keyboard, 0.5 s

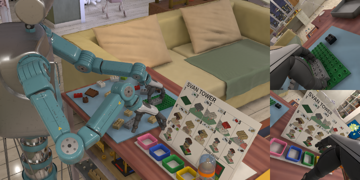R 57 862 1184, 0 100 0, 97 0 25, 96, tips 15 -12 123, 21 106 124, 4 106 125. L 116 1013 1644, 0 100 0, -83 1 -56, 58, tips 15 -10 124, 21 -83 125, 4 -83 125. Base. Camera 1852, 0 50 87, 100 -1 0

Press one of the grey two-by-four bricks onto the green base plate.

L> a1 f10 x15
